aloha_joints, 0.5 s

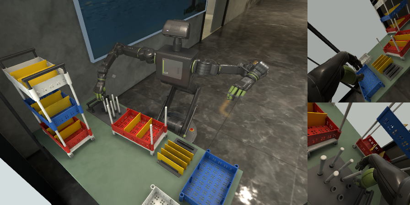R joints 68 93 -79 108 84 -42 6, 425 -443 171, 0 0 -100, 98 20 0, 25, tips 15 27 124, 24 67 125, 6 67 125, -10 40 66, -22 40 59. L joints 103 123 -70 117 127 -67 -29, 281 452 402, 36 -17 -92, -83 40 -39, 16, tips 15 -31 124, 24 -62 125, 6 -62 125, -10 -40 66, -21 -39 59. Torso joints 286. Base. Camera 1128 451 1002, -66 -39 -64, -50 87 -2
[1.799, 2.145, -1.224, 2.034, 2.211, -1.177, -0.503, 0.17, 0.015, -0.031, 0.124, 0.024, -0.062, 0.125, 0.006, -0.062, 0.125, -0.010, -0.040, 0.066, -0.021, -0.039, 0.059, 1.190, 1.624, -1.381, 1.891, 1.468, -0.740, 0.099, 0.26, 0.015, 0.027, 0.124, 0.024, 0.067, 0.125, 0.006, 0.067, 0.125, -0.010, 0.040, 0.066, -0.022, 0.040, 0.059, 0.286, 0.000, 0.000, 0.000]

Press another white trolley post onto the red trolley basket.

[1.799, 2.145, -1.224, 2.034, 2.211, -1.177, -0.503, 0.18, 0.015, -0.030, 0.124, 0.024, -0.063, 0.125, 0.006, -0.062, 0.125, -0.010, -0.040, 0.066, -0.021, -0.039, 0.059, 1.116, 1.589, -1.438, 1.856, 1.405, -0.614, 0.126, 0.26, 0.015, 0.026, 0.124, 0.023, 0.068, 0.125, 0.006, 0.067, 0.125, -0.010, 0.040, 0.066, -0.022, 0.040, 0.059, 0.286, 0.000, 0.000, 0.000]
